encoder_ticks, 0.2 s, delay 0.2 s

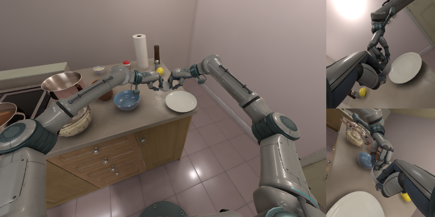R joints 82 43 112 69 -40 -73 -28, 663 -125 135, 12 32 -94, 39 86 34, 0, tips 14 40 122, 23 54 121, 8 54 122, -8 29 64, -17 31 57. L joints 92 31 94 76 -52 -42 -26, 660 -51 140, 26 -35 -90, -32 84 -43, 7, tips 15 -37 122, 24 -60 122, 6 -59 123, -9 -31 78, -18 -32 70. Torso joints 787. Camera 130 -10 533, 68 -8 -72, -12 -99 0
2981,2539,3321,2831,1590,1216,1734,0,14,40,122,23,54,121,8,54,122,-8,29,64,-17,31,57,3093,2397,3113,2914,1457,1570,1748,7,15,-37,122,24,-60,122,6,-59,123,-9,-31,78,-18,-32,70,787

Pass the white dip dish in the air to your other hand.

2981,2540,3321,2832,1591,1216,1733,0,19,59,114,22,47,119,5,40,115,-8,28,63,-17,31,57,3093,2398,3113,2915,1456,1570,1748,0,16,-49,118,23,-57,122,6,-52,121,-8,-30,75,-17,-32,68,787
